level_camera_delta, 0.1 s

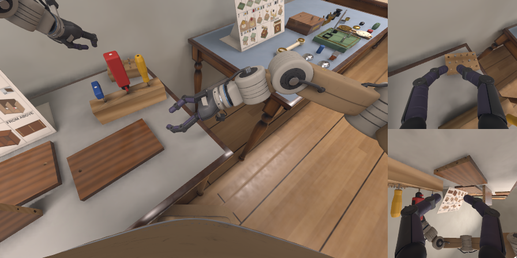R -65 356 284, -85 52 2, -2 0 -100, 46, tips 0 -31 145, 0 31 146. L -392 295 582, -2 70 71, 97 -17 19, 16, tips 0 16 146, 0 -16 147. Base. Head 1 55. Camera 481, 0 83 56, 100 0 0

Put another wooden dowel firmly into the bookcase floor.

R500500500500500500499i500500500 L504539522506513510499t500500500i500500500
